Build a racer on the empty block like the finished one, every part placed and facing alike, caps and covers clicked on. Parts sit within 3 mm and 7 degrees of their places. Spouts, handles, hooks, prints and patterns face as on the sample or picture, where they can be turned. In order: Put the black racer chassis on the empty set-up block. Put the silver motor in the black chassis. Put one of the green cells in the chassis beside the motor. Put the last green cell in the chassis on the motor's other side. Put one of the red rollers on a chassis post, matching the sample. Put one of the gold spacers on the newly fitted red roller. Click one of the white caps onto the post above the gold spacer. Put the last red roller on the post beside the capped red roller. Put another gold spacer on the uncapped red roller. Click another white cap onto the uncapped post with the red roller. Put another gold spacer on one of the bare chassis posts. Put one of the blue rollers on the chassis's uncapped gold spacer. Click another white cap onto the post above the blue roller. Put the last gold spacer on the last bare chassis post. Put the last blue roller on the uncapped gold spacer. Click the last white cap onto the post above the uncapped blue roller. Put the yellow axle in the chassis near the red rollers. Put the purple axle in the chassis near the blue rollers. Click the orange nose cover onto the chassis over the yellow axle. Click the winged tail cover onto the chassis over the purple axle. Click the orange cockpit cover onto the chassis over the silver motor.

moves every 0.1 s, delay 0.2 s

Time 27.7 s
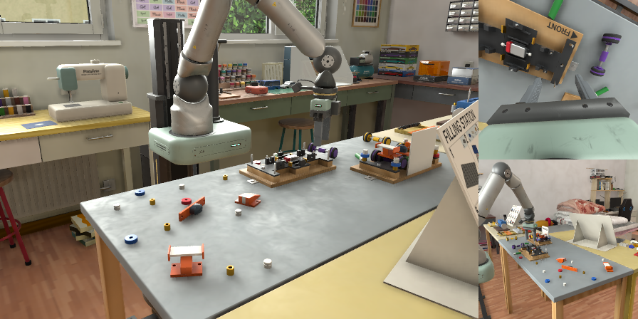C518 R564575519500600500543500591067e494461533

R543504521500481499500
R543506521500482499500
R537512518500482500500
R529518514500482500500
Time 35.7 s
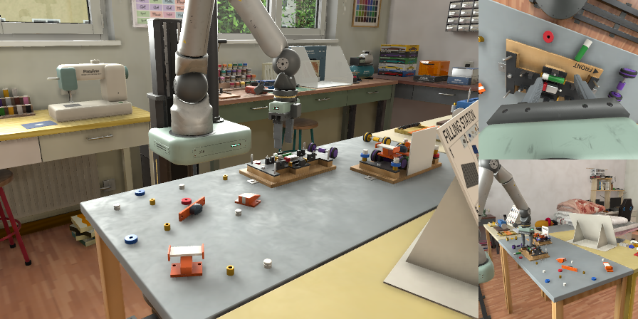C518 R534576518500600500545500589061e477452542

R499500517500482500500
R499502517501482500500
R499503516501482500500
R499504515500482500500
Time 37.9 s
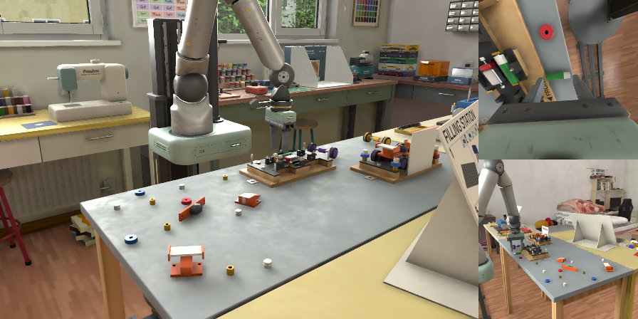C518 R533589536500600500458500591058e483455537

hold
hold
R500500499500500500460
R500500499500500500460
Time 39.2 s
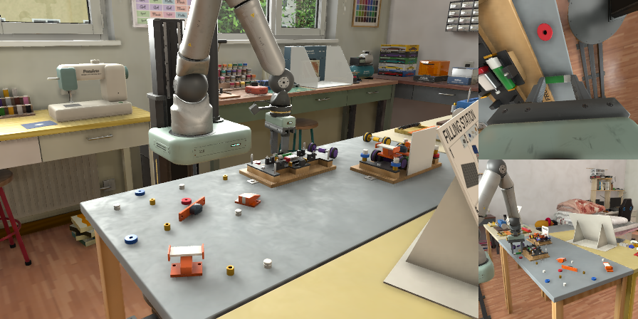C518 R533591536500600500458500591052e484456536

R501481497500510500500
R501483495500516500500
R502484493500518500500
R503485490500518500500
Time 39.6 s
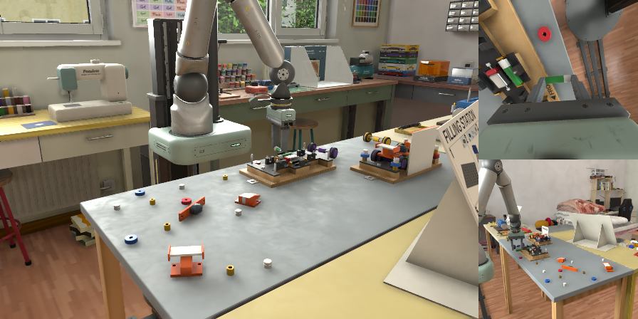C518 R533585535500600500469500595052e480453540

R504487486500519500500
R505488484500519500500
R505489482500519500500
R506491480500518500500
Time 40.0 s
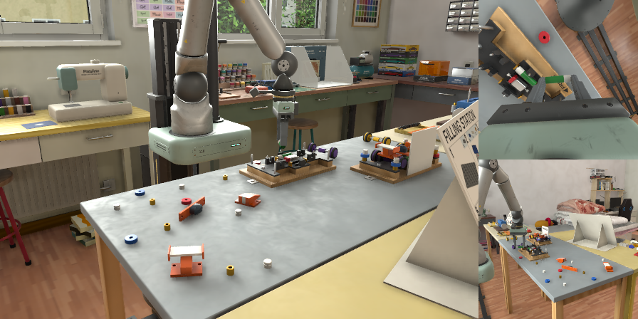C518 R534578530500600500497500600052e477451544

R506492477500518500500
R507494475500519500500
R507495474500519500500
R507496474500518500500e503506486
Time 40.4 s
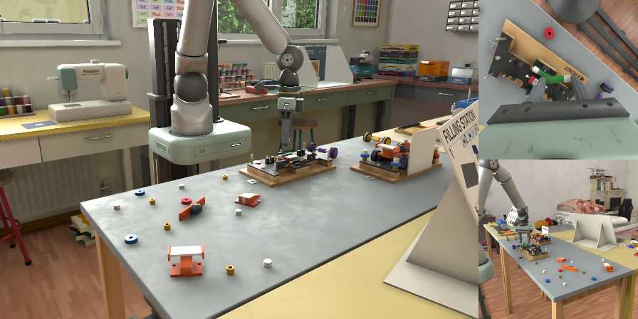C518 R537574521500600500525500597052e477451544

R507498475499518500500
R506501477499518500500
R506504481500519500500
R505506484500519500500
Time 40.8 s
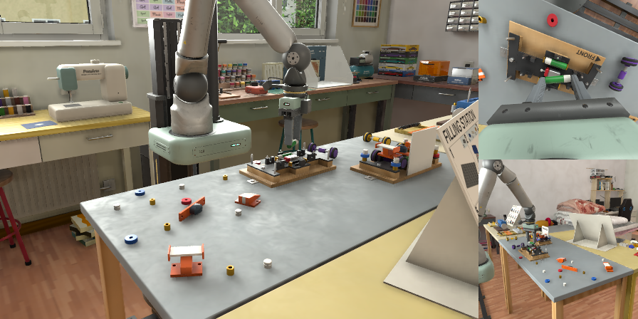C518 R540573508500600500554500584052e479454537

R504509486500518500500
R503510489500517500500
R502510493500514500500
R501507496499510499500
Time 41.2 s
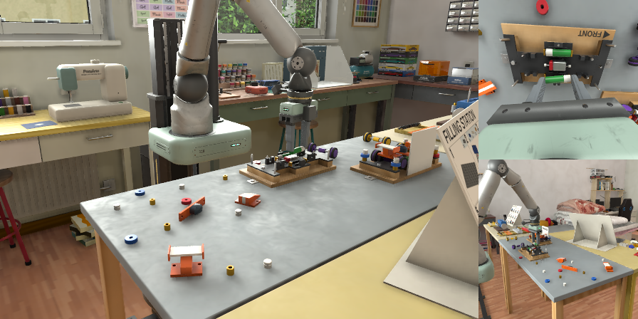C518 R542577502500600500575500566052e483457533

R500504498
R500501500500501500500
hold
hold
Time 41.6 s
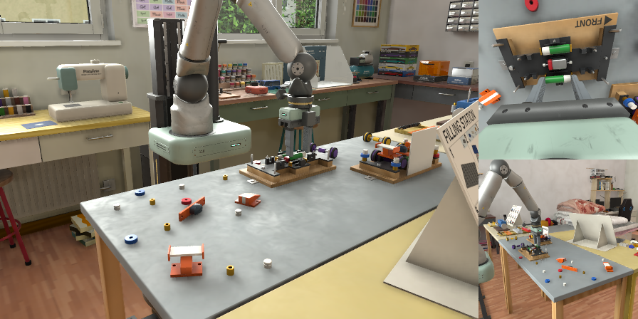C518 R542579501500600500581500559052e485458532

R500501500
R500503500
R500505500
R500506500
R500508500
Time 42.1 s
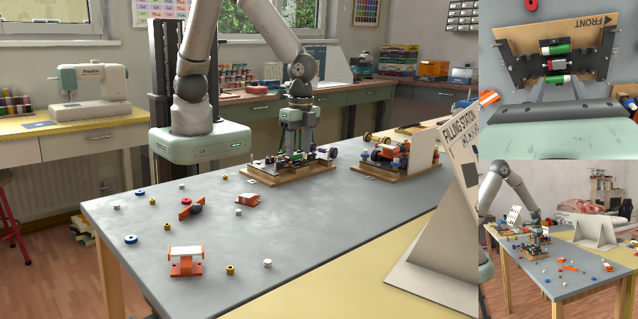C518 R543580501500600500581500559052e485458532

R500509500
R500510500
R500513500
R500514501
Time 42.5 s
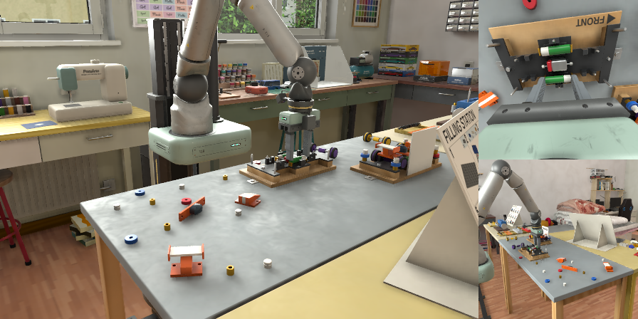C518 R543581501500600500581500559052e486459531

R499514501
R499513500
hold
hold
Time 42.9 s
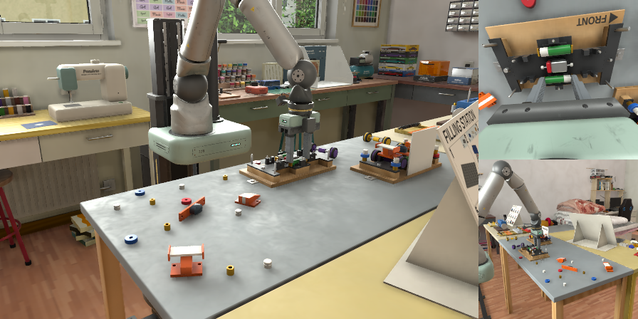C518 R543583501500600499581500559052e487459530

R499506500
R499501500
R499500500
R500500501500500500511
hold
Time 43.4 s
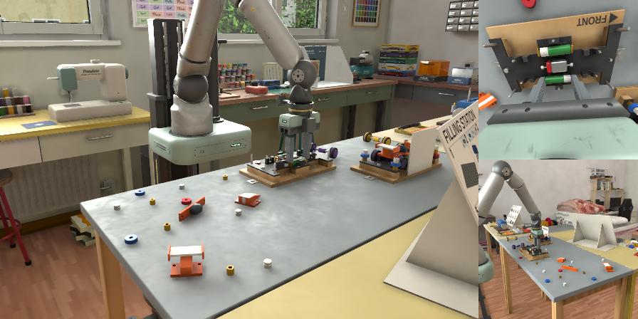C518 R543583501500600500581500559052e487459530

hold
hold
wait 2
R496492503500499500500
R490484508500497500500
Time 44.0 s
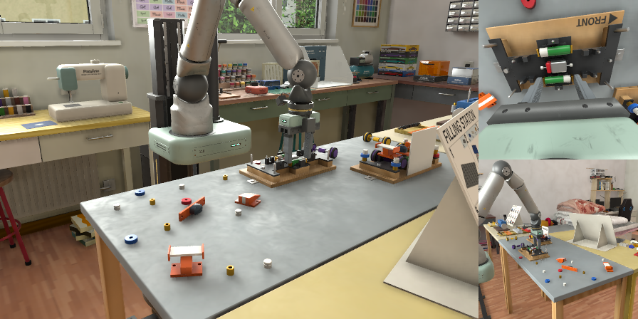C518 R543583501500600500581500559063e487459530

R478484517500495500500
R468490525500495500488
R463497530500495500500
R462503531501495501490
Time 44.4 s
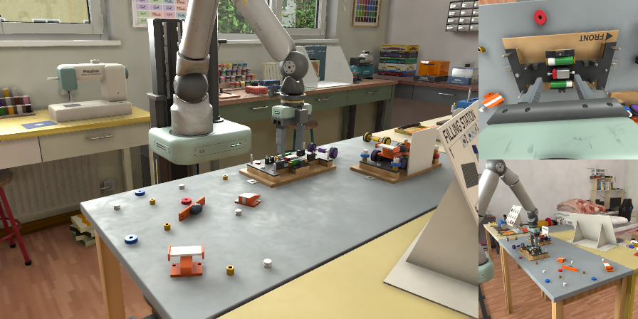C518 R534577508500600500577500563051e479453539

R463511530501495501500
R467517526500495500500
R478519518500495500500
R488518510500496500500
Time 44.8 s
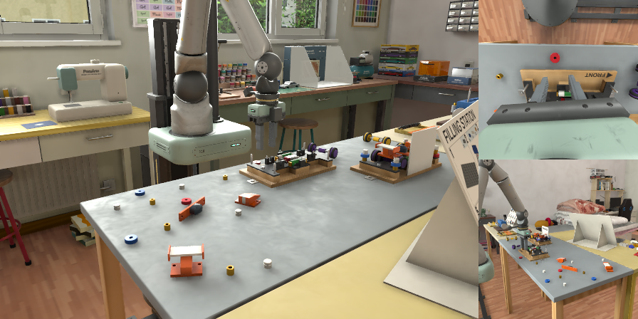C518 R519580520500600500573500569041e474449548

R495511504
hold
R500500500
hold
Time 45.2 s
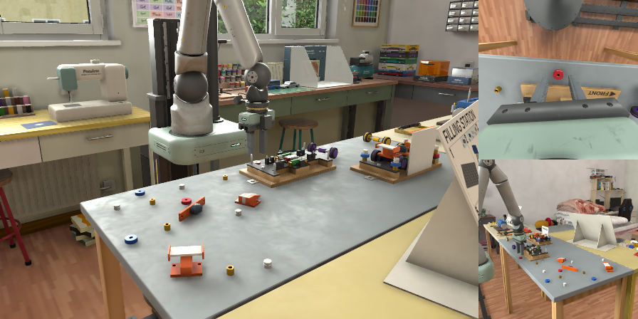C518 R515586524500600500570500572041e474450547

hold
R500510500
R500519500
R500518500
R500512501
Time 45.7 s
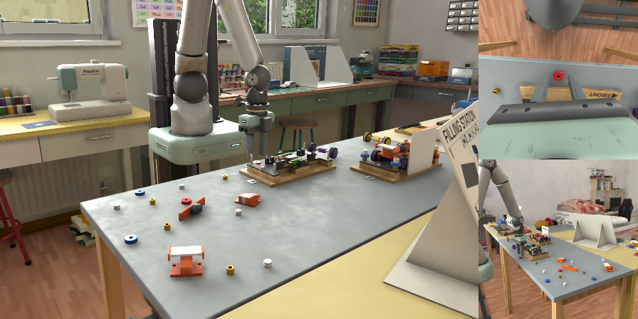C518 R515589524500600500570500572041e476450545

R500506500500500500500
R500502500
hold
R500500500500500500460
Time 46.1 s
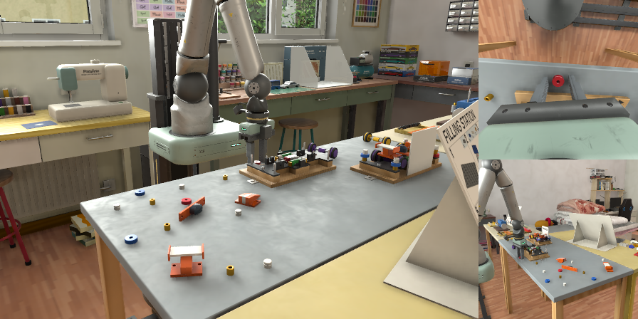C518 R515594524500600500570500572041e480453540

hold
hold
hold
hold
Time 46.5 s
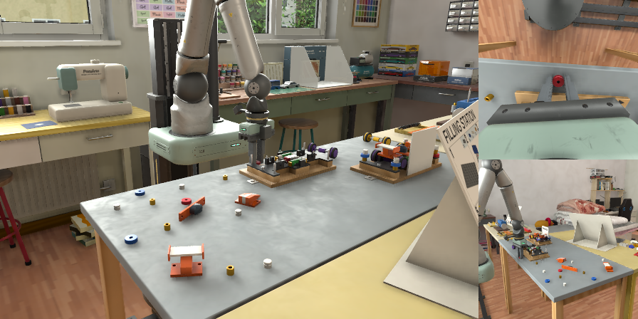C518 R515594524500600500570500572023e480453540

hold
R507492501500499500500
R515484503500498500500e492496508
R527478506500497500500
R538476508500497500500
R544476511500497500500
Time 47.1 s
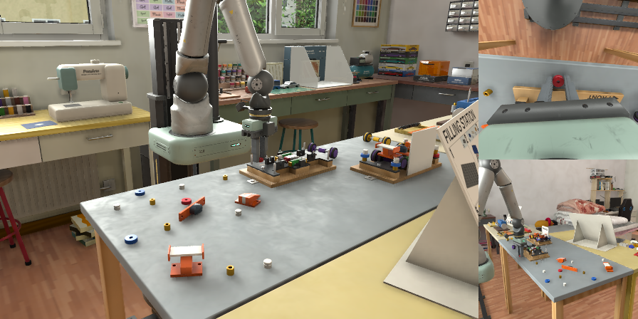C518 R519589525500600500568500573023e478451543

R545477511500497500500
R545480510501497500500
R544485510501498500500
R535495508500498500500
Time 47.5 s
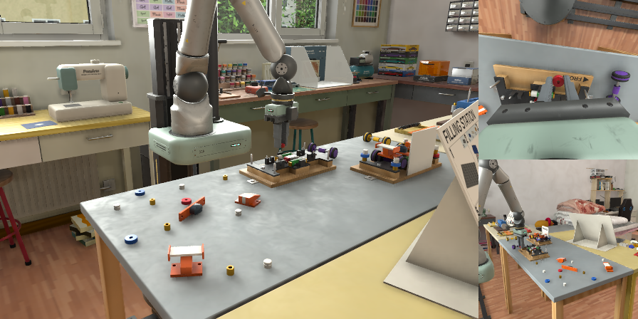C518 R536580529500600499565501576023e481451546

R524503506500497499500
R511505502500498499500
R503502500
hold
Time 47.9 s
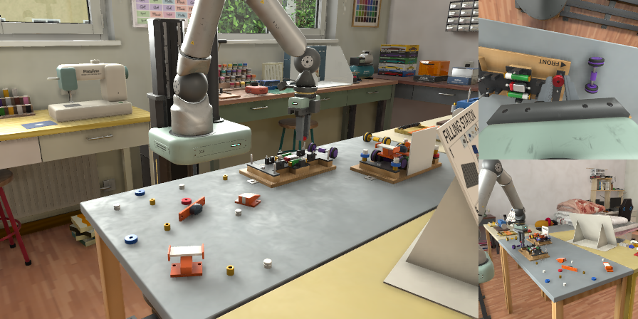C518 R552577532500600500562500579023e488454543

hold
R500502500
R500504500
R500505500
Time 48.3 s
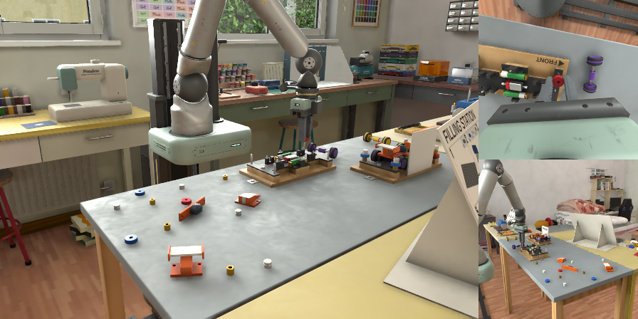C518 R552577532500600500562500579023e488454543

R500506500
R500508500
R500511500
R500512500
